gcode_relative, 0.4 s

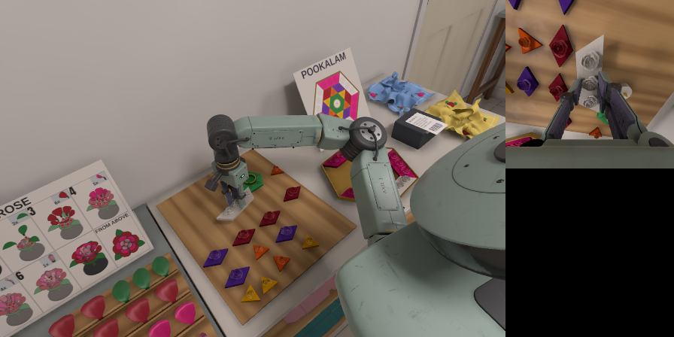R 649 186 91, 0 0 -100, 90 44 0, 27. Base. Camera 66 314 761, 69 -23 -68, -41 -90 -12

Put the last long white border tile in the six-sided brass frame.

G91 G1 X-4.4 Y-90.4 Z-0.2 A0.1 B0.1 C12.9 S0.0
